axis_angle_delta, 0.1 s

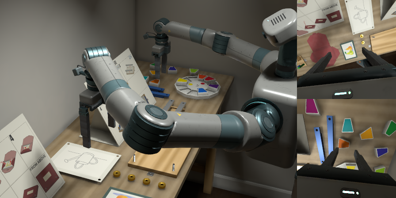R 772 -485 67, -1 1 -100, 3 -100 -1, 65. L 515 424 278, 0 0 -100, 0 -100 0, 128. Base. Camera -204 1402 1052, 43 -77 -47, -87 -49 2

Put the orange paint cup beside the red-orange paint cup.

right position: 2.1 1.6 -1.6; rotation: -0.66 -0.28 -0.70 0.9
left position: 0.0 0.1 0.0; rotation: -0.73 -0.68 0.06 0.1
base: 0.0 0.0 0.0
